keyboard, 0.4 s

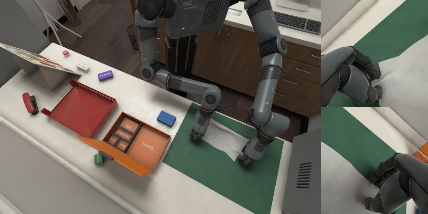R 164 783 240, 2 100 0, -46 1 -89, 30, tips 16 24 123, 26 70 125, 6 72 124, -15 69 121. L 360 785 131, 0 100 -1, 48 1 88, 16, tips 17 -34 121, 25 -63 123, 6 -68 123, -14 -68 121. Base. Camera 800, -5 89 45, 100 5 0

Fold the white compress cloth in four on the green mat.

R> d2 w4 x10 thumb -1 -2 1 index 1 -2 0 middle 0 -3 1 ring 0 -5 0 L> d2 w5 x16 thumb 1 -15 -7 index -1 12 -4 middle 0 8 -2 ring 0 6 0
